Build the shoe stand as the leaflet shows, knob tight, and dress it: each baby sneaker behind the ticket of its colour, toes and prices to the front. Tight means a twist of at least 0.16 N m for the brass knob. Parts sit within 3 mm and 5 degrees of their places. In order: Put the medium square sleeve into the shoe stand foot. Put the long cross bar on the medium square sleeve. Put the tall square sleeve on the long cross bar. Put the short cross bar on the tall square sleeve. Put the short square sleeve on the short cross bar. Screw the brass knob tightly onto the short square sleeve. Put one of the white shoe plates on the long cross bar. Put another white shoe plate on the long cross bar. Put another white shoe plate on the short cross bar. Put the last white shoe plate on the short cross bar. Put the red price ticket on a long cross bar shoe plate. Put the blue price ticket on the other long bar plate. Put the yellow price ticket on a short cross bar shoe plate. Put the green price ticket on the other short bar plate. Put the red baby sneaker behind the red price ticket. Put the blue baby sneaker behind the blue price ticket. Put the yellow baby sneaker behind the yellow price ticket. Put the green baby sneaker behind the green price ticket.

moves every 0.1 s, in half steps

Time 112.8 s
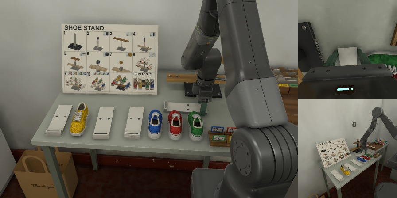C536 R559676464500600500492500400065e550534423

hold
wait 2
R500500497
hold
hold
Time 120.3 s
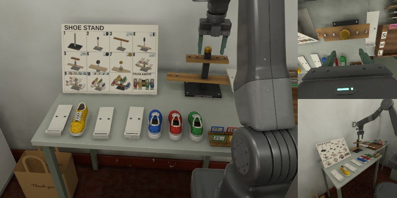C536 R565622486501600500600499492074e558518405

R419534441501498501500
R419536441
R419534441
R419534441
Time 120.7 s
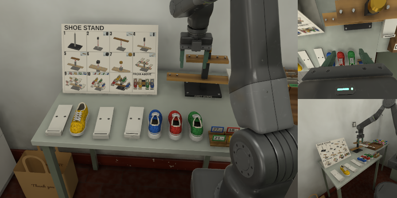C536 R547630473500600501600500493074e550515399

R420534442
R420534442
R419534441
R419534441
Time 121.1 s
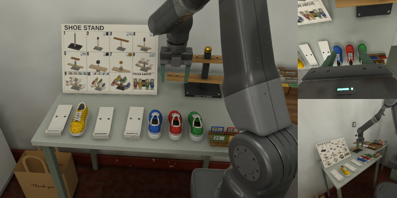C536 R526639458500600501600500493074e542515395

R420534442
R420534442
R419534441
R419534441
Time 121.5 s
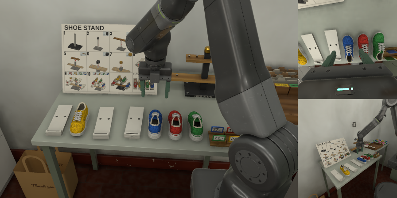C536 R508647446501600501600499493074e531516391

R421536441
R421536443
R433542452
R453552465
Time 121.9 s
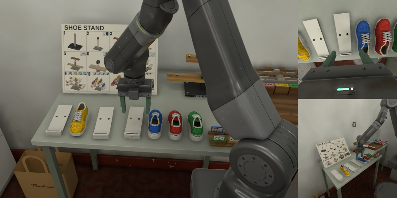C536 R492656434501600501600499493074e519520388

R475552480
R491538492
R498520496
R501506499
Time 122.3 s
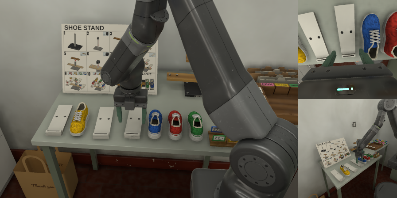C536 R490664433500600501600500493074e513525391

hold
hold
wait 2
R503514500499500501496
R503532500
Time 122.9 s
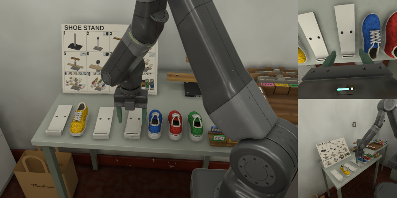C536 R490665433500600501600500493074e512526392

R503542500
R503542500
R503532500
R501520499
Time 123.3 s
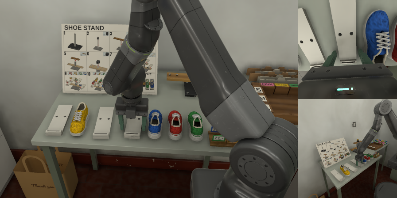C536 R490674433500600500600500493070e508532396

R501508499
hold
hold
R501498499500500500476
hold
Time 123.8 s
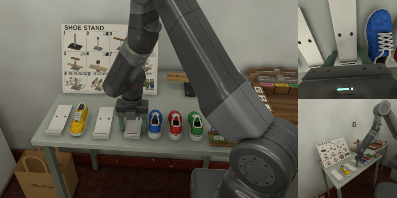C536 R490675433500600500600500493070e507533397

hold
hold
hold
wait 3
R501482499
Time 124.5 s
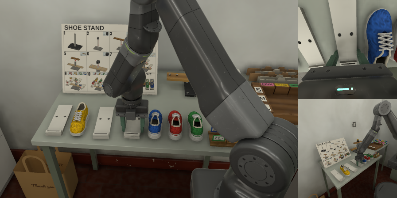C536 R490675433500600500600500493057e507533397

R501462499
R504436504
R509416511
R522410526
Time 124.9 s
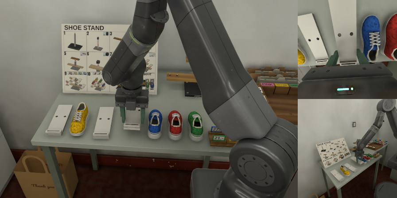C536 R491662434500600500600500493057e514525391

R535416541
R546432556
R554448569500498500500
R558460576
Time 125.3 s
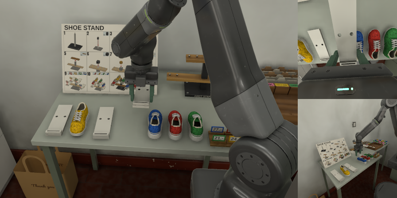C536 R498648444499600500600501493057e526519392

R559466577
R562470577
R562470577
R561470578
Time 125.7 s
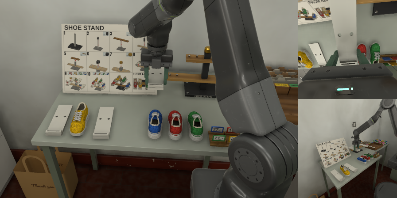C536 R513640464499600499600501493057e534519398

R559472577
R559482574
R558496570
R547526558501500499500
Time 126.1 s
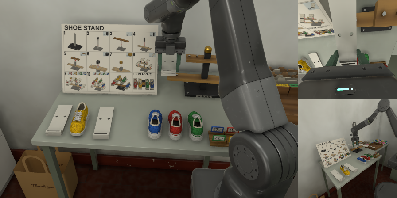C536 R526637481499600499600501493057e540524407

R533550541
R518562522
R509562508
R504546501
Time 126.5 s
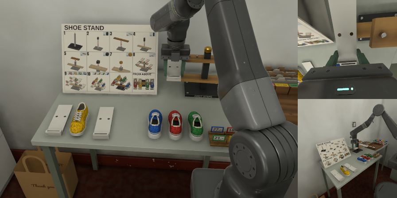C536 R530650487500600500600500493057e539532417

R501528499
R501512496
hold
R501498499
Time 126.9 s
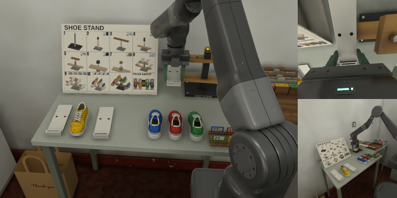C536 R531654487500600500600500493057e539533418

hold
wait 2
R501500499
R501504499500502500500
R501506499
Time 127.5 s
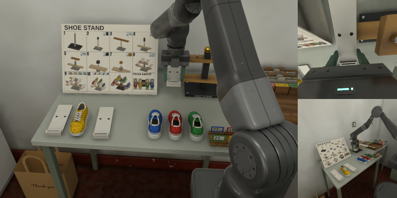C536 R531655487500600500600500493057e539534419

R501508499
R501508499
R501508499
R500506497
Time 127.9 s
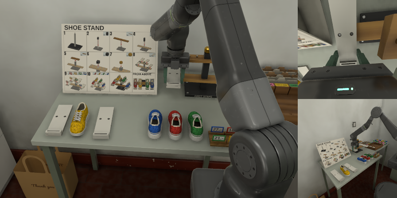C536 R531657487500600500600500493057e538535420

R500506497
hold
hold
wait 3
R501498499500500500510
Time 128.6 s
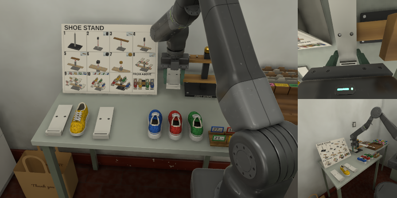C536 R530658487500600500600500493057e538536420

hold
hold
hold
hold
hold
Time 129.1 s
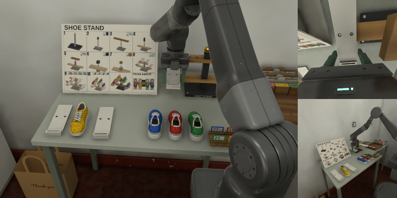C536 R530658487500600500600500493067e538536420

R500490497
R500474497
R491460492501500501507
R474452478
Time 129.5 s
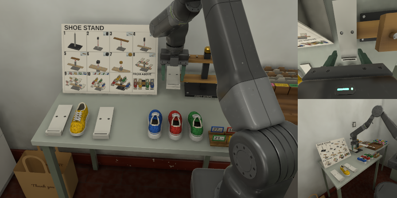C536 R529652486499600500600501493067e538533418

R452464461500498500500
R430492446
R418512438500498500500
R414514437
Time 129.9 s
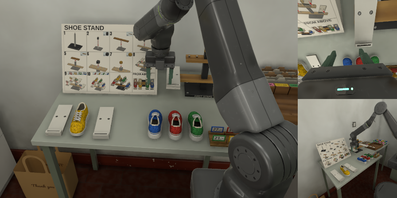C536 R513651474500600500600500494074e532528410

R416514435499498501500
R416514435499496501500
R417514437
R416514435500498500500
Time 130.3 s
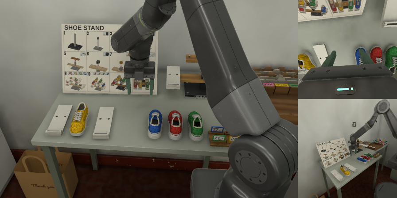C536 R494654461500600500600500496074e521528403

R416516435500498500500
R416514435
R417514437500498503500
R417514437500496503500
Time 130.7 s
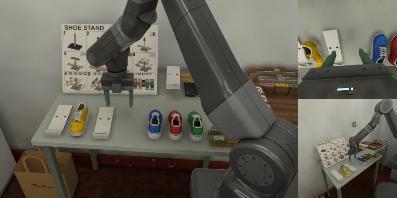C536 R475658446500600500600500498074e511530395

R421514441
R432516447500498500500
R453520462
R477522481
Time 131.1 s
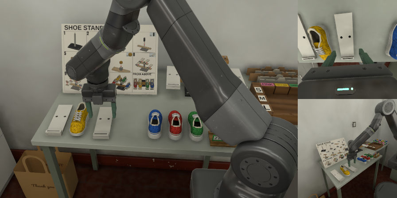C536 R463661437500600500600500499074e502533390

R494518495
hold
R501500499
hold
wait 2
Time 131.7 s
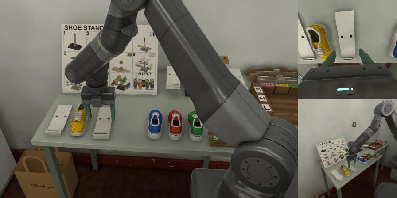C536 R461664436500600500600500499074e500535390

R501514499500498500496
R501530499
R501540499
R503540500
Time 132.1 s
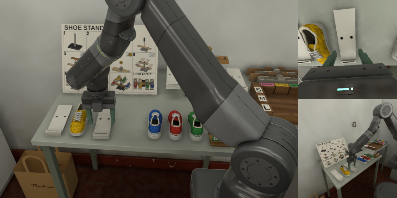C536 R461670436500600500600500500070e498538392

R503534500
R501520499
R501508499
hold
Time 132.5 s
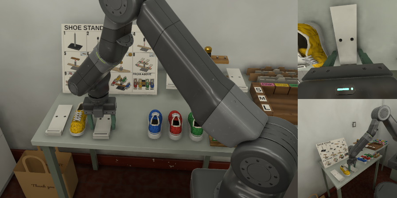C536 R462675436500600500600500500070e495542393

hold
R501498499500500500476
hold
hold
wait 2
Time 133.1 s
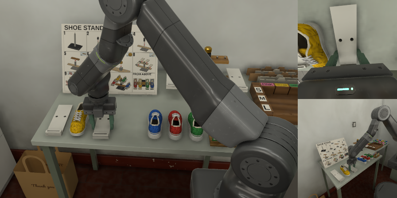C536 R461675436500600500600500500057e495542393

hold
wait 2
R501480499
R506462500
R527446515
